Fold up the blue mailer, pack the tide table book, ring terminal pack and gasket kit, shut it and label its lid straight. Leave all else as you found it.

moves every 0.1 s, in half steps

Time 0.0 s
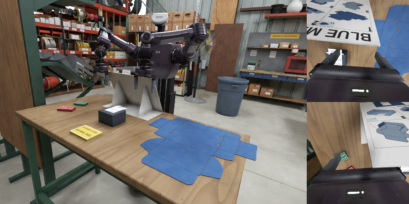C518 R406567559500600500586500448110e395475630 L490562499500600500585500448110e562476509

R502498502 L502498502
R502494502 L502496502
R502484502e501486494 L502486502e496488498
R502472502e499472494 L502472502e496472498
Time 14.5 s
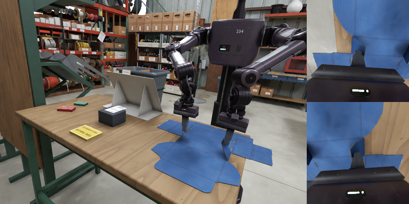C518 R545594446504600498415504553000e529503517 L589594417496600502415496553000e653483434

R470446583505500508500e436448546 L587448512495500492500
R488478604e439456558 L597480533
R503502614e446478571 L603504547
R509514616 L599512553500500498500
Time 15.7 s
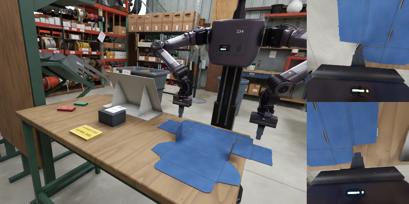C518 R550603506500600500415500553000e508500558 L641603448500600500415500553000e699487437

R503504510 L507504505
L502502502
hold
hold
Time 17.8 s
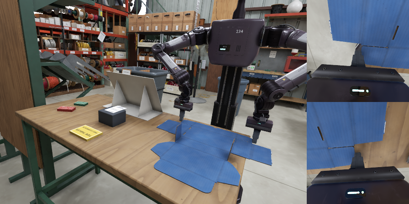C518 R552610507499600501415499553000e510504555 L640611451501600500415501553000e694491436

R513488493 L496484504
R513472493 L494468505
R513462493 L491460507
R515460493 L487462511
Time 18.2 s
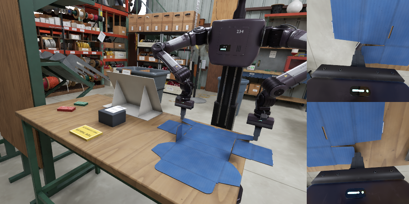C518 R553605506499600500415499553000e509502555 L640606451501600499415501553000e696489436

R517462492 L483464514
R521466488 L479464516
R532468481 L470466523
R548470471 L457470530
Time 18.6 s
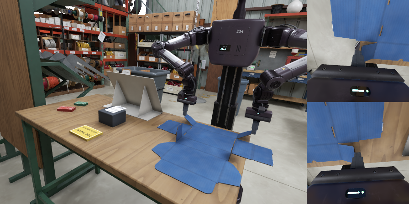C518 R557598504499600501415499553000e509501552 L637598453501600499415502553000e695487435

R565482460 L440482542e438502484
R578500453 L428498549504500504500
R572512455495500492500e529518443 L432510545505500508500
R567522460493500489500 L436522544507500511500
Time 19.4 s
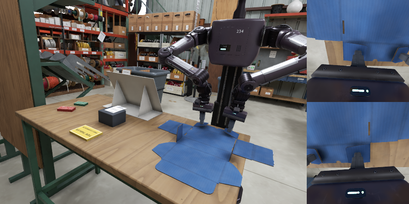C518 R581606489507600496416508553000e520511535 L613606468493600505416492553000e673497435

R502512500 L498512502
hold
hold
R481460512502500502500 L517460490498500498500
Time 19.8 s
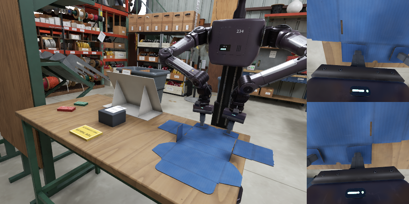C518 R581608489507600495416509553000e521511535 L613607469493600505416491553000e673498435

R462418524504500504500 L534420477497500494500
R446406527505500508500e461442516 L547408462495500492500
R432420528505500510540e461428514 L554420451495500492540
R414448522502500504540e458434542 L556448433498500496540
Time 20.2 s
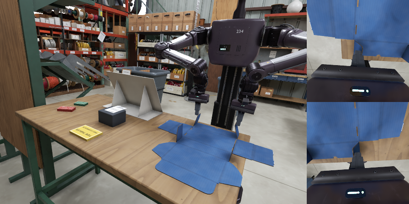C518 R570590493503600498415504553000e513499538 L622590461497600502415497553000e684487433

R401478517500500498540e460452570 L555478417500500500540
R395500512497500494540e469470581 L552502409502500504540
R394514506495500492540 L548514407505500506540
R399532497495500494540 L540530408505500506540
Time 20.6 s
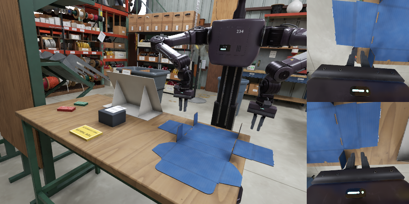C518 R547589495506600496416507553025e506492555 L633589441495600504415493553023e700482437

R406546487498500496540 L528544409503500506540e504502502
R420556479500500498527 L514556418500500504528
R435556476 L503556429
R460538484498500500500 L502540458
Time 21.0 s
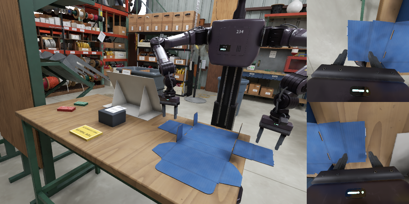C518 R530601491509600496416510553066e506494556 L637601423492600506416490553066e698484436

R481518494 L500518482
R496504500
L502498504
hold
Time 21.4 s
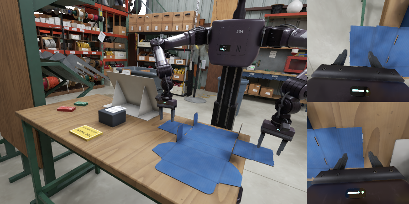C518 R527603490508600495416510553066e506495555 L637603421492600505416490553066e697485436

hold
hold
hold
R505516493 L500516500502500504500
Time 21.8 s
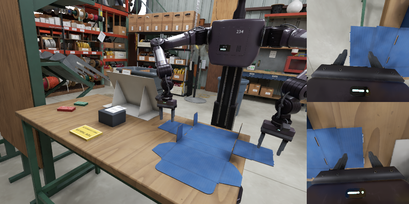C518 R527603489508600495416510553066e506495555 L637603420492600505416490553066e697486436

R511530487 L502532498505500508500
R511530491 L502532498505500508500
R507518493 L498522500
R508508497 L493510507502500502500
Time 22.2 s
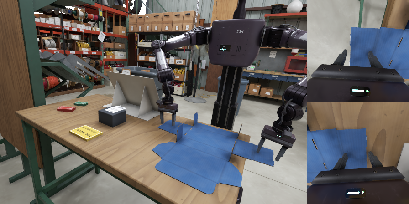C518 R529609487508600495416509553066e508498551 L636610420487599508416485553066e695489436

R512504495 L487500511
R517504492 L487492509
R521504490 L489490509
R521502490498498496500 L494492505
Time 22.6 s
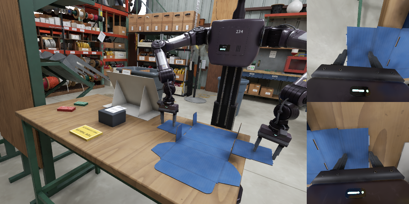C518 R529609487506600496416507554068e509499550 L634609422488599509416485552066e694489436

R519500492 L496494502498500500500
R519488492 L494490505496500496500
R517472492 L493480507495500492500
R515462491 L485470511
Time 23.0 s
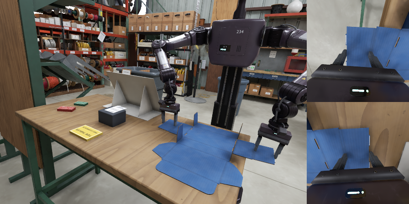C518 R531607486506600496416507553068e508498550 L635607421492600505415491552068e694488435

R519460490 L481464514500502500500
R525460488 L477462516
R527464485 L476464518
R529470483500500500500 L472470519500500500500
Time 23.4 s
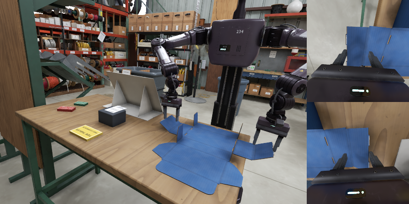C518 R533599484506600496416508553068e508495550 L632599423494600504415493553068e694485435

R531474483502500504500 L472476519498500496500
R531482483502498504500 L472480519496502496500
R521488488500498502500e506496477 L481488514498500498500
R491500509495500492500e494492517 L514498495505500506500
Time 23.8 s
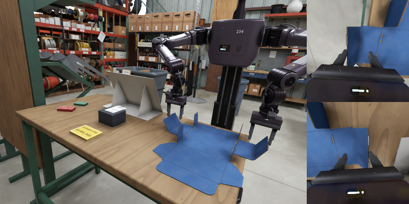C518 R537594482502600499415502553067e509494544 L627595425498600501415498553066e690484434

R461516530491500487500 L546512474507500513500
R455538534 L550534473505500510500
R468554527498500496500 L537554483
R485554511 L515554493
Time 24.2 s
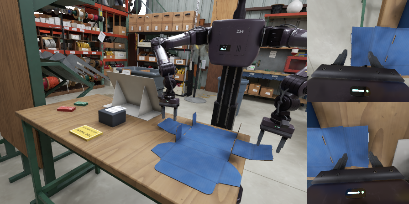C518 R529602487508600495416509553066e507495553 L636602420492600505416491553066e696486436

R500540500 L500540500
R511520493 L489518507
R517500492498500500500 L485500513e484500496
R515482493 L487482513e489490495
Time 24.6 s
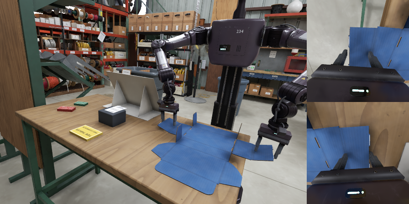C518 R530608486508600495416510553066e508498551 L634608421492600505416491553066e693488435

R514472495 L489472511
R515468493 L487468511
R517468490 L483468512
R523470488502500504500 L479470514498500496500
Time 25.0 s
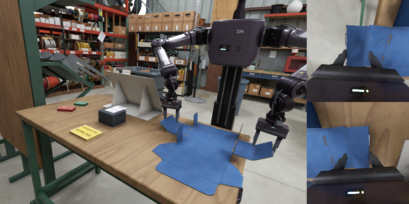C518 R533601484508600495416509553067e508496550 L632601423493600505415491553066e694486435

R525472486505500508500 L475472516495500492500
R527478485507498509500 L476480518495500490500
R523488488507500509500 L479488514495500490500
R515494493505500506500 L487494509
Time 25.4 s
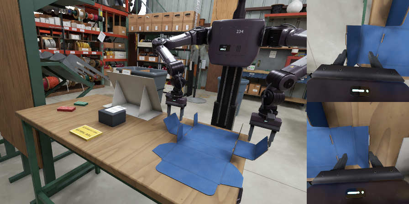C518 R538597482501600500415501553067e510496543 L627597426500600501415499553066e688484433

hold
hold
R504500500498500500460 L498500504498502500460
R504500500498500500460 L498500504500500500460
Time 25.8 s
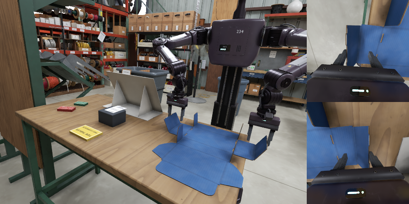C518 R538597481500600501415500553067e510496542 L627597426500600500415500553066e687484433

R502500502500500498460 L498500504500500500460
R502500502500500498460
R504500500500500498460 L498500504500500502460
R504500500500500500465 L500500504500500502461
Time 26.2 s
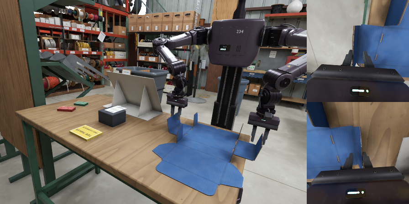C518 R538597481500600500415500553027e510496542 L626597426500600500415501553026e687484433

hold
R502500502 L500500502
hold
hold
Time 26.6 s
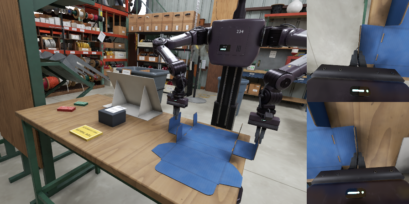C518 R539597481500600500415500553002e510496541 L626597426500600500415500553002e687484433

hold
hold
R500500504500500500500
R502498502 L500498502
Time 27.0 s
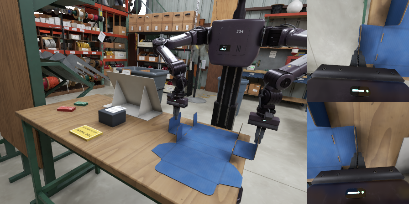C518 R538597481500600500415500553002e510496542 L626597426500600500415500553002e687484433

R504490500 L498490504
R508480497 L495480507
R510470497 L491470509
R514462495 L489462509
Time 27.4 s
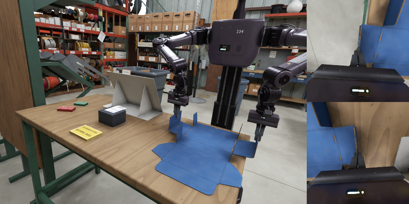C518 R539593481499600501415499553002e510494541 L626593427501600499415501553002e687483433

R519452490 L481452514502500502500
R529446483e500466478 L474446519
R542444474e504452461 L460444528
R547450469e512454453 L453450533
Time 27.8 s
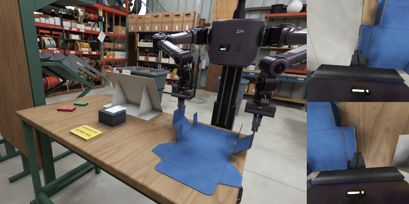C518 R543584478499600501415499553002e510487536 L622584429501600499415501553002e686479432

R532470481e509470469 L468470523
R513490493e503490490 L489490509
R504498500e502498496 L496496504
hold
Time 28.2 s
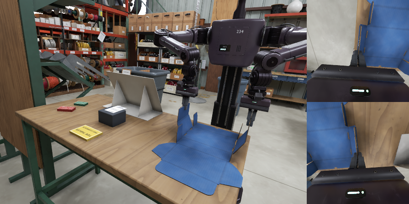C518 R549579475500600501415499553002e512484532 L616579432501600500415501553002e683478432

hold
R483510516493500493534 L521512488505500510534
R462522528489500485500 L542524474512500517500
R457522532486500477500 L548516471514498521500
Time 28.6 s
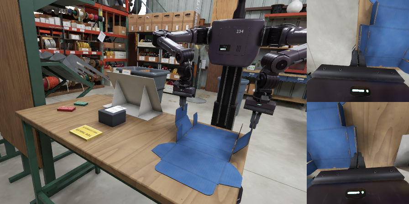C518 R545581477505600497415506553002e508484540 L620581429494600504416493553002e691479433

R463508532484500477530 L536496475512500519530
R483474530491500493500 L503470470505500508500e508484501
R509450529497502508500 L467454465497500494500
R543462534492502517500 L431468454497500488500
